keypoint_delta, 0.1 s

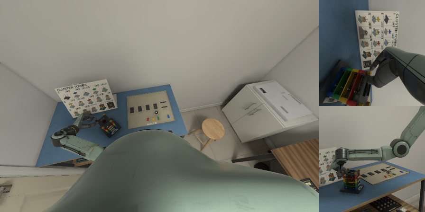R -513 785 350, 58 70 42, -58 0 81, 11, tips 19 35 149, 21 77 150, 8 52 89, -13 49 79. Base. Camera 941, 0 85 53, 100 0 0

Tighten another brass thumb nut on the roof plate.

R509501490485500525485500513t500500500i500500500m500500500r500500500 B500500500
